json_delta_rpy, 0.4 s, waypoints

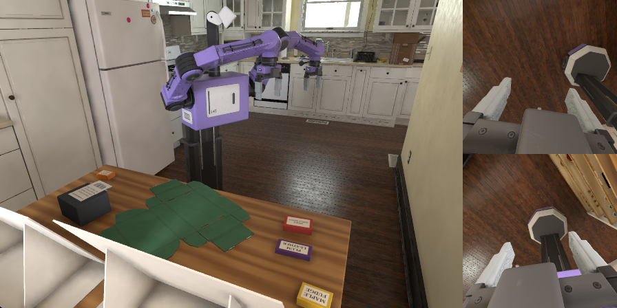R 420 39 304, 0 0 -100, 0 -100 0, 94. L 184 595 231, 0 0 -100, 0 -100 0, 94. Base. Camera 1353 -791 582, -75 51 -41, 57 82 -1

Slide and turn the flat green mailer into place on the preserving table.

{"right": {"position": {"x": 2.5, "y": -0.5, "z": -0.5}, "rotation": {"roll": 0.0, "pitch": 0.1, "yaw": 0.0}}, "left": {"position": {"x": 1.8, "y": -0.1, "z": -0.7}, "rotation": {"roll": 0.0, "pitch": 0.1, "yaw": 0.0}}, "base": {"forward": 119.2, "left": -0.3, "turn_left": -0.2}}
